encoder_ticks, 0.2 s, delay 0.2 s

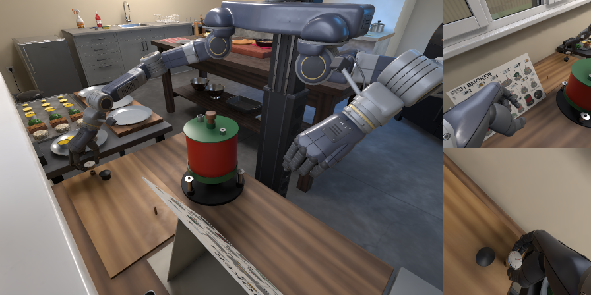R joints 47 72 -94 60 71 -41 8, 651 -298 56, 0 0 -100, 98 18 0, 32, tips 15 22 124, 24 70 125, 6 69 125, -10 40 61, -21 39 55. L joints 106 91 -78 108 119 -66 -5, 368 348 282, -8 -36 -93, -98 20 0, 10, tips 15 -29 125, 16 -65 126, 6 -43 74, -10 -40 66, -22 -39 60. Torso joints 595. Base. Camera 741 526 582, -56 -61 -56, -74 67 0
2577,2863,983,2731,2851,1581,2141,32,15,22,124,24,70,125,6,69,125,-10,40,61,-21,39,55,3252,3080,1155,3277,3406,1292,1996,10,15,-29,125,16,-65,126,6,-43,74,-10,-40,66,-22,-39,60,595,0,0,2048

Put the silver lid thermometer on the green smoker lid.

2629,2929,979,2944,2806,1502,2275,18,17,39,120,23,61,124,6,62,123,-10,41,57,-21,41,53,3252,3080,1156,3277,3406,1291,1996,11,15,-29,125,15,-65,126,6,-43,74,-10,-40,67,-21,-39,59,594,0,0,2048
